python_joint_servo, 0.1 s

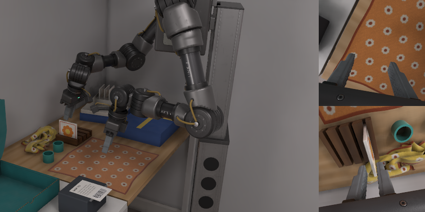R joints 31 -4 -46 70 -53 -83 -67, 504 1 886, 27 -7 -96, 27 96 0, 18. L joints -26 17 -20 127 6 -84 20, 273 235 893, 24 0 -97, 1 -100 0, 60. Torso joints 945. Base. Camera -28 1491 1560, 9 -93 -36, -99 -12 7
right.servo_j([0.537, -0.062, -0.809, 1.214, -0.920, -1.448, -1.171])
right.gripper.move(0.018)
left.servo_j([-0.449, 0.293, -0.347, 2.211, 0.111, -1.466, 0.346])
left.gripper.move(0.060)
torso.move(0.945)
base.move(0.000, 0.000, 0.000)

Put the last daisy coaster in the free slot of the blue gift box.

right.servo_j([0.551, -0.051, -0.867, 1.179, -0.871, -1.400, -1.163])
